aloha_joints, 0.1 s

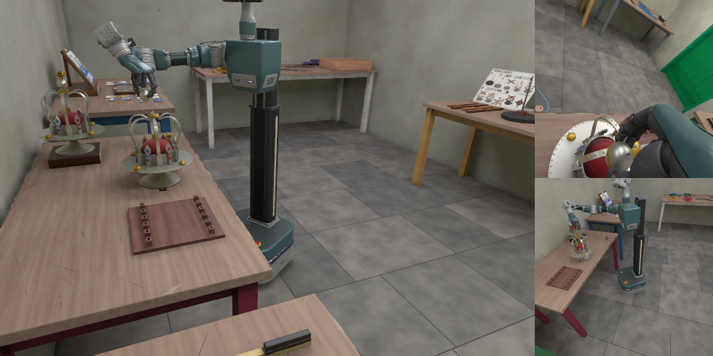R joints 83 36 -61 76 113 -99 -63, 552 -106 1054, -1 0 -100, -32 95 0, 31, tips 15 23 124, 24 69 125, 6 69 125, -10 43 56, -22 42 51. Torso joints 659. Base. Camera 1420 993 1308, -77 -49 -40, -55 84 3
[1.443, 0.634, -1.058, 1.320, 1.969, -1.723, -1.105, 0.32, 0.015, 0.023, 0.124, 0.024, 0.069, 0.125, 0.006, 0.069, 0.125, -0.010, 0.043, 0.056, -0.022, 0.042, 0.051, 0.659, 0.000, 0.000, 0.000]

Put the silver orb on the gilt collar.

[1.469, 0.487, -1.070, 1.184, 1.941, -1.755, -1.186, 0.16, 0.017, 0.044, 0.118, 0.023, 0.057, 0.122, 0.006, 0.059, 0.121, -0.010, 0.043, 0.056, -0.022, 0.042, 0.051, 0.659, 0.000, 0.000, 0.000]
